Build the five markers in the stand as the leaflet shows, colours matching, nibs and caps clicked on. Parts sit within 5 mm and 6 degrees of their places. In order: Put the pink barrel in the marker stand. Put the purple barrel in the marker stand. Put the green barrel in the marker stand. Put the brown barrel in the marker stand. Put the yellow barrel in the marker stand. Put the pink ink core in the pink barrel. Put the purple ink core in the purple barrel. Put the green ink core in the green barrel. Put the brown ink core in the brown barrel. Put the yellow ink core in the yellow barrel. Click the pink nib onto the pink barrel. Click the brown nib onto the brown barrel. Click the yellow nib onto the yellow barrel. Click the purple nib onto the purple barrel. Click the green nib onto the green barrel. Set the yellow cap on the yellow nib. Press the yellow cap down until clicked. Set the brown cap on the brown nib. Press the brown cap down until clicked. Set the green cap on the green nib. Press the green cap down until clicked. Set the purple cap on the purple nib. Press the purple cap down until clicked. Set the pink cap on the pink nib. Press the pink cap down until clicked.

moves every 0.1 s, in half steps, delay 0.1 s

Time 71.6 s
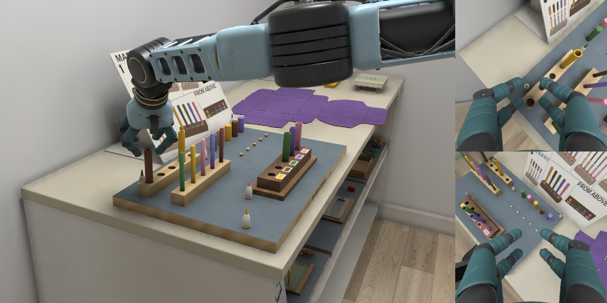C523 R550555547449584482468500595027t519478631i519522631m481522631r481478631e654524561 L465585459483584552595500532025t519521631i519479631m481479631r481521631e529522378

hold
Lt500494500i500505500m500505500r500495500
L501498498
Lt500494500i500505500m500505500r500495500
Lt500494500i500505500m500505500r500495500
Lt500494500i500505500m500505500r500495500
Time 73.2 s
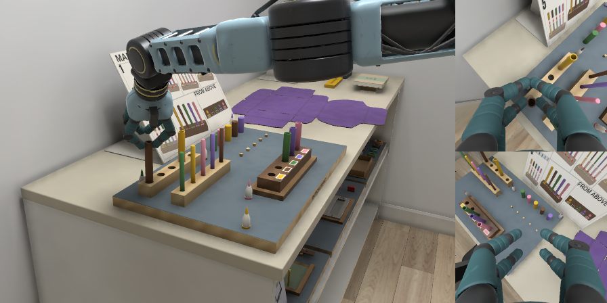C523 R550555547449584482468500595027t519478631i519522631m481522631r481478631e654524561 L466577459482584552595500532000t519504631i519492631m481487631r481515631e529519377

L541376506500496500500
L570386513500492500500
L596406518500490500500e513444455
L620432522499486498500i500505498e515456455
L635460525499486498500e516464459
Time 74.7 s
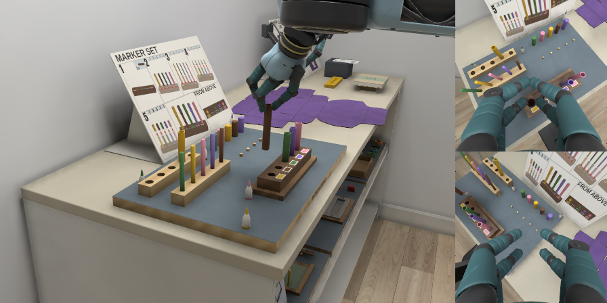C523 R550555547449584482468500595027t519478631i519522631m481522631r481478631e654524561 L530566471470584545584501555000t519504630i519492631m481487631r481515631e530506372

L552548509
L530536503
L515524500
L506514498
hold
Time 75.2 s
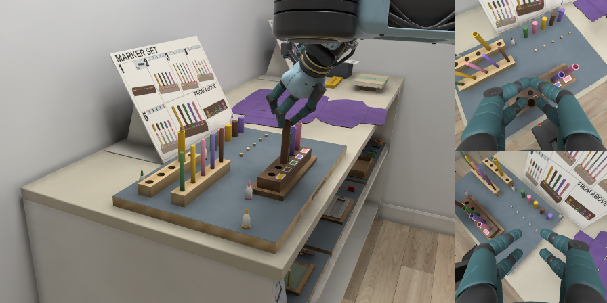C523 R550555547449584482468500595027t519478631i519522631m481522631r481478631e653525561 L535572472470584546583500555000t519505630i519492631m481487631r481515631e529510376

L501504498
hold
Li500503498
hold
Lt500498499
Li500503499
hold
L500500500
L493502506
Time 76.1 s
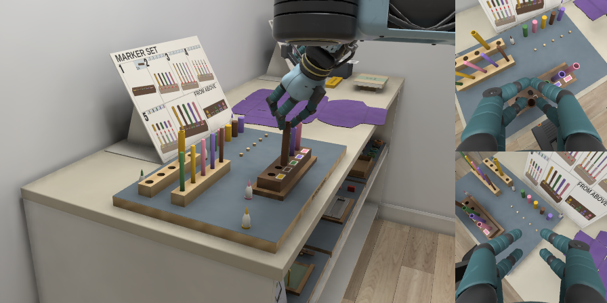C523 R550555547449584482468500595027t519478631i519522631m481522631r481478631e653525561 L535573472470584546583500555000t519504630i519491630m481487631r481515631e529510376

L489506513
L488508516
L489510513
L494510508
L499512502
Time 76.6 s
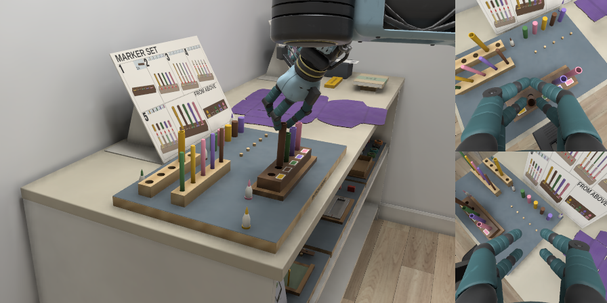C523 R550555547449584482468500595027t519478631i519522631m481522631r481478631e653525561 L533575475470584546583500555000t519504630i519491630m481487631r481515631e529511378

L500514500
L501514498
hold
hold
hold
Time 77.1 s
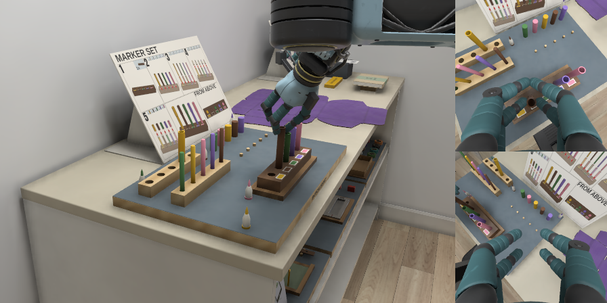C523 R550555547449584482468500595027t519478631i519522631m481522631r481478631e653525561 L533577475470584546583500555000t519504630i519491630m481487631r481515631e529512379

L501500498
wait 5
L499500498
hold
hold
hold
L501510498
L503520497
L503530497
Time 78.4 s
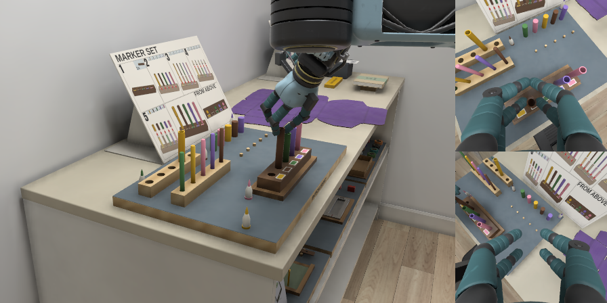C523 R550555547449584482468500595027t519478631i519522631m481522631r481478631e653525561 L533578475470584546583500555000t519504630i519491630m481487631r481515631e529513379

L503530497
L501526498
L501520498
hold
hold
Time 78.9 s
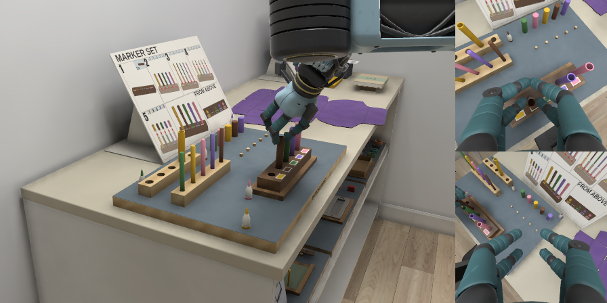C523 R550555547449584482468500595027t519478631i519522631m481522631r481478631e653525561 L533583475470584546583500555000t519504630i519491630m481487631r481515631e529515380

hold
Li500504499
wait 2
Lt500499500i500502499m500504499r500496499
Lt500507501i500495500m500499500r500500499
Lt500515501i500488501m500494500r500505500
Lt500516500i500487500m500493500r500506500
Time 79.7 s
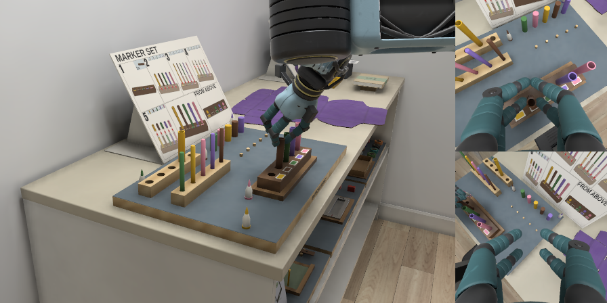C523 R550555547449584482468500595027t519478631i519522631m481522631r481478631e653525561 L533583475470584546583500555007t519511631i519488631m481485631r481516630e529516380

Lm500493500r500506501
Li500495500m500496500
Lr500501500
hold
L498488499t500499500i500501500
L493468498i500501500
Re498502499 L474452503500504500500e500466494
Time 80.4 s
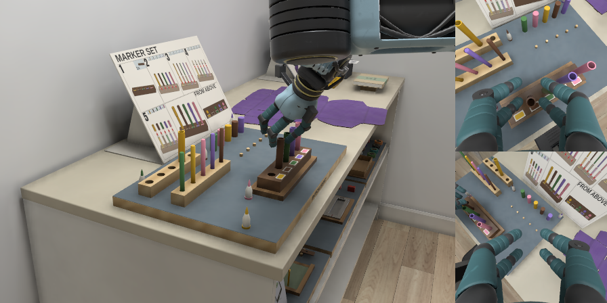C523 R550555547449584482468500595027t519478631i519522631m481522631r481478631e653525561 L533583475470584546583500555027t519521631i519479631m481479631r481521631e529515379

L440448509500508500500
L407452516500514500500
L382464523500518500500
L368472524500518500500
L362480526500520500500
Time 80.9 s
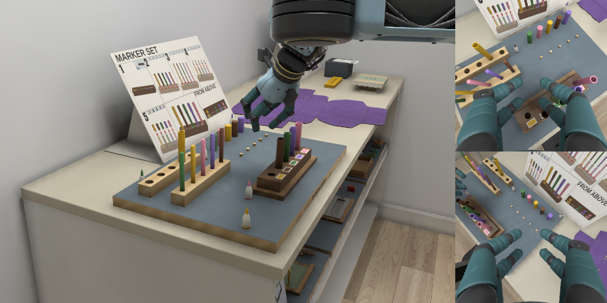C523 R550555547449584482468500595027t519478631i519522631m481522631r481478631e653525561 L519575478474584547587500549025t519521631i519479631m481479631r481521631e529510378

L362486524502520501500
L362492524502520501500
L365500523502518501500
L373508521502518501500
L393516518501514502500
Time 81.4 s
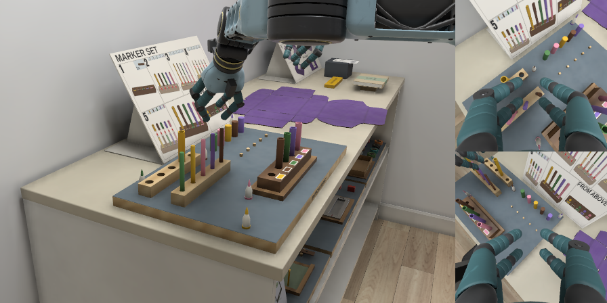C523 R550555547449584482468500595027t519478631i519522631m481522631r481478631e654525561 L493573484480584550593499537025t519521631i519479631m481479631r481521631e528513386

L419526513501510502500
L446530508
L472528503
L488518501
hold
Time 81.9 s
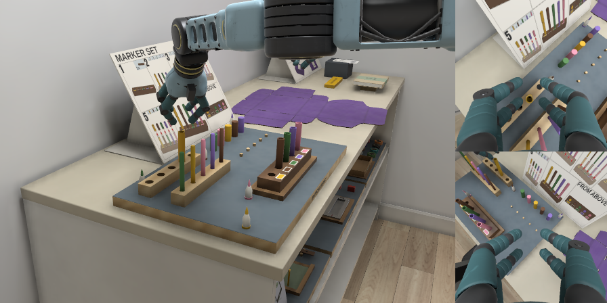C523 R550555547449584482468500595027t519478631i519522631m481522631r481478631e654525561 L479578487483584551595500532025t519521631i519479631m481479631r481521631e529518394

L501504498
hold
hold
hold
L503512497
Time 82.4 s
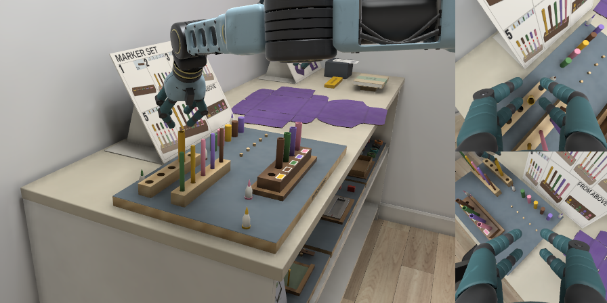C523 R550555547449584482468500595027t519478631i519522631m481522631r481478631e654525561 L479579487483584551595500532025t519521631i519479631m481479631r481521631e529518394

L503524497
L503534497
L503534497
L503524497
hold
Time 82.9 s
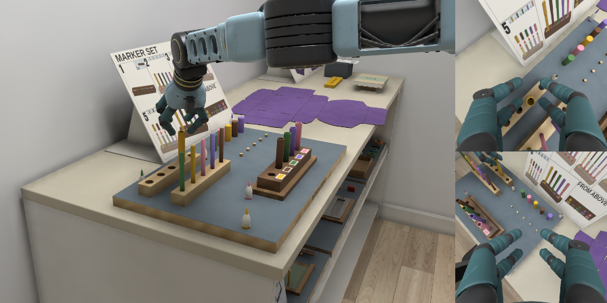C523 R550555547449584482468500595027t519478631i519522631m481522631r481478631e654525561 L479584487483584551595500532025t519521631i519479631m481479631r481521631e529521395

hold
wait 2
Lt500496500i500505500m500505500r500496500
hold
Lt500496500m500505500r500496500
Lt500496500i500505500m500505500r500496500
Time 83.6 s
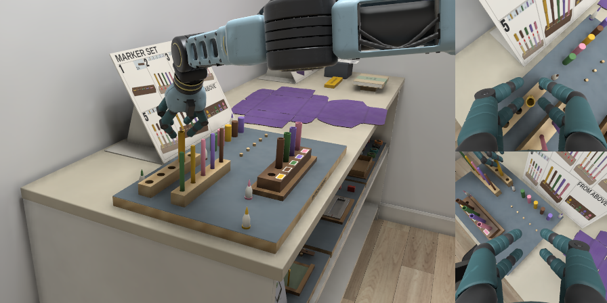C523 R550555547449584482468500595027t519478631i519522631m481522631r481478631e654525561 L479585487483584551595500532018t519518631i519483631m481482631r481518631e529521395

Lt500496500i500505500m500505500r500496500
Lt500496500m500505500r500496500
Lt500496500i500505500m500501500r500501500
Lt500496500i500505500r500501500
Lt500496500i500505500m500500499
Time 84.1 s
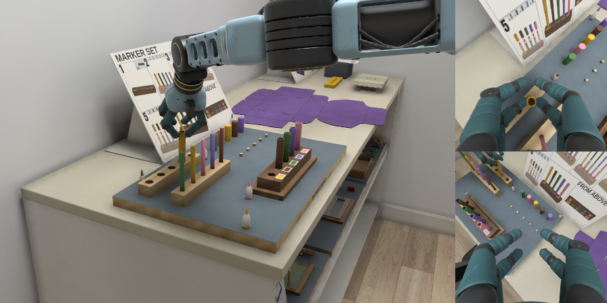C523 R550555547449584482468500595027t519478631i519522631m481522631r481478631e654525561 L479584487483584551595500532006t519512631i519489631m481486632r481516631e529521395

Lt500496500i500505500
Lt500496500i500505500r500499500
Lt500496500
Lt500499499i500503498m500503499r500496498
Lt500498498i500504497m500505498r500494498
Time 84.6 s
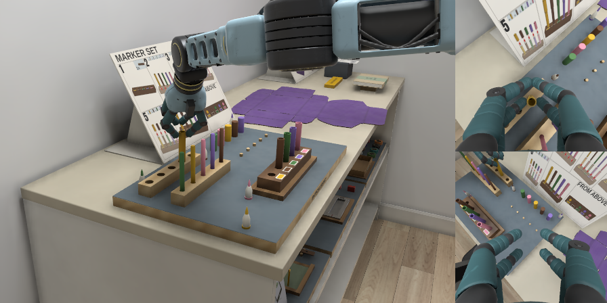C523 R550555547449584482468500595027t519478631i519522631m481522631r481478631e654525561 L479585487483584551595500532000t519507631i519494632m481486631r481516631e529521395

L501496498
L501474498t500497499i500505498m500506499r500494499
L501448498
L503414497
L507388494
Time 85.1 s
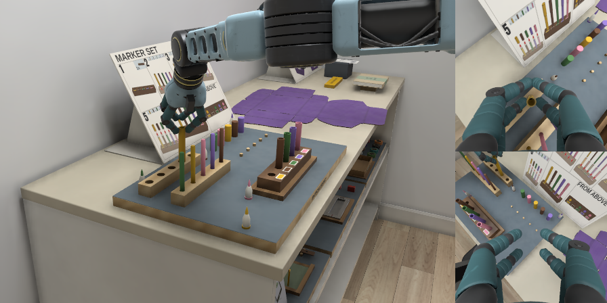C523 R550555547449584482468500595027t519478631i519522631m481522631r481478631e654525561 L479579487482584551595500532000t519507631i519494631m481486631r481515631e529518394

L522372488500498500500r500495498
L539368482500496500500e501430456
L566382468500490500500e504430437
L590406458500486500500e508436428
L612440448499484498500e513452416
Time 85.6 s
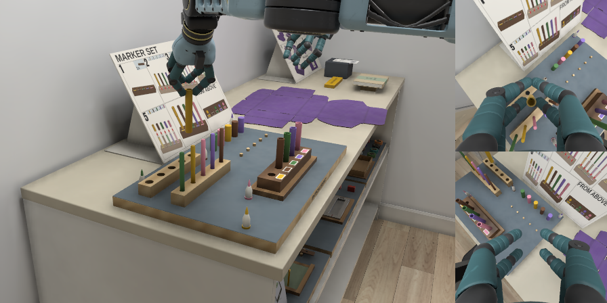C523 R550555547449584482468500595027t519478631i519522631m481522631r481478631e654525561 L489555482479584551593501537000t519507631i519494631m481487631r481515631e529506384

L625472442499482498500e517464415
L633504438499482498500
L633526438499480498500
L631544441499482498500t500498499i500504498
L625556442499482498500
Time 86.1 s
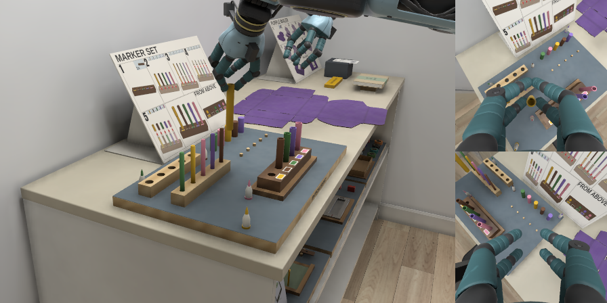C523 R550555547449584482468500595027t519478631i519522631m481522631r481478631e653525561 L512556471473584548587501548000t519507631i519495631m481487631r481515631e532502369

L616564447499484498500
L603570452499486498500
L582568464499490498500e501522487
Re500496500 L557564475499494498500e499522498
L533548485e497516505
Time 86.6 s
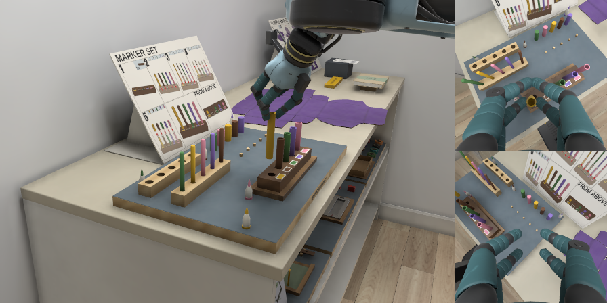C523 R550555547449584482468500595027t519478631i519522631m481522631r481478631e653526561 L528568464469584546583501555000t519507630i519495630m481487631r481515631e533506365

L518536491
L509520496
L505514497
hold
Lt500498499
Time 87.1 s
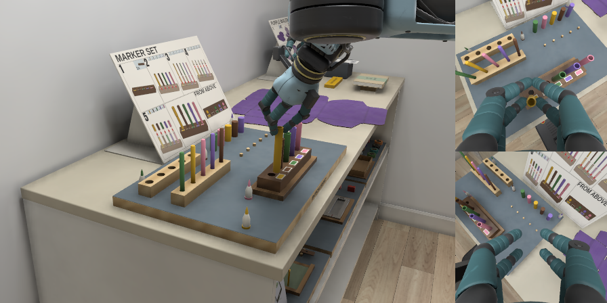C523 R550555547449584482468500595027t519478631i519522631m481522631r481478631e654524561 L530573463470584545583500555000t519507630i519495630m481487631r481515631e532508365

hold
hold
L493502506
L487504514i500503498
L486508516
L489510513
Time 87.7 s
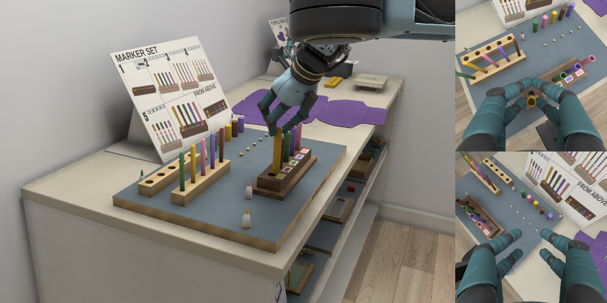C523 R550555547449584482468500595027t519478631i519522631m481522631r481478631e654524561 L529574464470584545583500555000t519507630i519494630m481487631r481515631e532508367

L496512507
L499512502
L502514499
L501514498
hold
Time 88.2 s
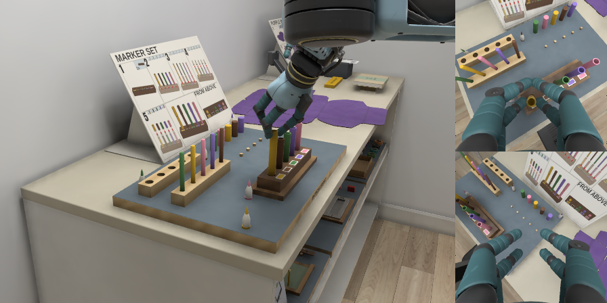C523 R550555547449584482468500595027t519478631i519522631m481522631r481478631e654524561 L528576465470584545583500555000t519507630i519494630m481487631r481515631e531509368

hold
hold
hold
L501510498
L501522498
L501530498
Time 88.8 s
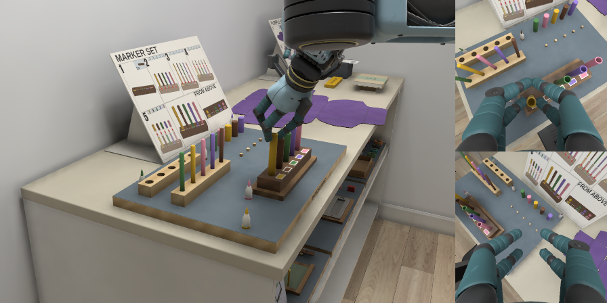C523 R550555547449584482468500595027t519478631i519522631m481522631r481478631e654524561 L528578465470584545583500555000t519507630i519494630m481487631r481515631e531510368

L501532498
L501526498
L501520498
hold
hold
